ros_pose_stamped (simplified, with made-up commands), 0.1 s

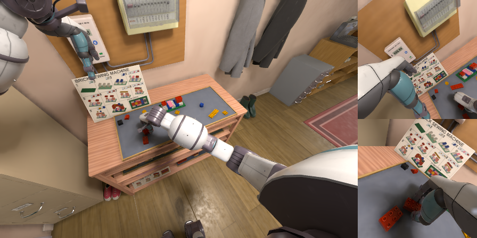R 659 5 804, 0 2 -100, 95 31 1, 29, tips 22 32 153, 34 81 155, 9 82 155. L 688 129 1249, 0 0 -100, -100 0 0, 119, tips 22 14 152, 30 -130 154, 6 -130 154. Camera 150 -25 1496, 59 -21 -78, -33 -94 0
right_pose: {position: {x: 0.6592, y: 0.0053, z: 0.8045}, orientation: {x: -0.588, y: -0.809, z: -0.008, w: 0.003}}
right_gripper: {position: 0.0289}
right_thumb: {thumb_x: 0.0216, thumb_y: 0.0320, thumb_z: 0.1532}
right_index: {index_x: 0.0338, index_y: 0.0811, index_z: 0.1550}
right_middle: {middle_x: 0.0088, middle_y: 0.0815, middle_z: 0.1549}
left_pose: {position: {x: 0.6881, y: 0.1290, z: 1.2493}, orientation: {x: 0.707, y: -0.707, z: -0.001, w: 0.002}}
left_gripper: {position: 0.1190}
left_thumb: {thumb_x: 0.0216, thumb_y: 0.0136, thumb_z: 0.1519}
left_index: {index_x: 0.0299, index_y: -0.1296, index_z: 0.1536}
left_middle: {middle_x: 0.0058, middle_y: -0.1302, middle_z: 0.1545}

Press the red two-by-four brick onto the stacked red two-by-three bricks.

right_pose: {position: {x: 0.6590, y: 0.0052, z: 0.8040}, orientation: {x: -0.588, y: -0.809, z: -0.007, w: 0.003}}
right_gripper: {position: 0.0122}
right_thumb: {thumb_x: 0.0226, thumb_y: 0.0500, thumb_z: 0.1482}
right_index: {index_x: 0.0328, index_y: 0.0731, index_z: 0.1520}
right_middle: {middle_x: 0.0088, middle_y: 0.0736, middle_z: 0.1509}
left_pose: {position: {x: 0.6882, y: 0.1289, z: 1.2490}, orientation: {x: 0.707, y: -0.707, z: -0.001, w: 0.002}}
